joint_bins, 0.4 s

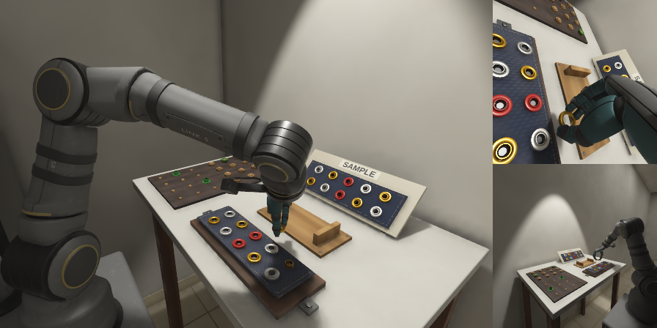R joints -37 18 -86 107 57 79 -104, 410 -139 54, 1 0 -100, 76 65 1, 19, tips 13 22 104, 18 54 106, 3 54 105. Torso joints 381. Base. Camera 106 -458 359, 54 75 -38, 81 -58 0

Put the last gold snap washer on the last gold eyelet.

177 144 150 122 137 143 102 14 128 128 128 128 128 128 128 128 128 128 128 128 128
